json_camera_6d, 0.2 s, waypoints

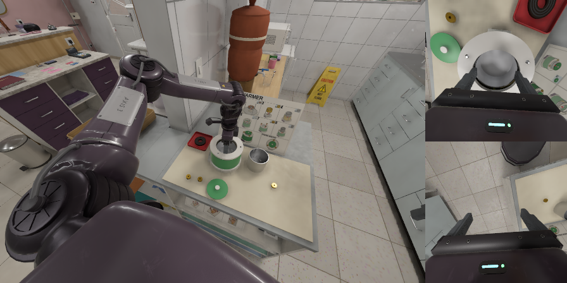R 517 189 303, 0 67 74, -83 -41 37, 110. L 70 16 721, 0 67 74, 16 -73 66, 85. Base. Head 34 48. Camera 690, 0 -67 -74
{"right": {"position": [0.517, 0.189, 0.303], "rotation": [-0.552, 0.622, -0.555, -0.834, -0.409, 0.372], "gripper": 0.110}, "left": {"position": [0.070, 0.016, 0.721], "rotation": [-0.986, -0.121, 0.111, 0.164, -0.734, 0.659], "gripper": 0.085}, "base": [0.000, 0.000, 0.000], "head": [0.586, 0.837]}

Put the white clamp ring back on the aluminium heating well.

{"right": {"position": [0.517, 0.189, 0.303], "rotation": [-0.552, 0.622, -0.555, -0.834, -0.408, 0.372], "gripper": 0.110}, "left": {"position": [0.071, 0.019, 0.724], "rotation": [-0.986, -0.121, 0.111, 0.164, -0.734, 0.659], "gripper": 0.089}, "base": [0.000, 0.000, 0.000], "head": [0.585, 0.837]}
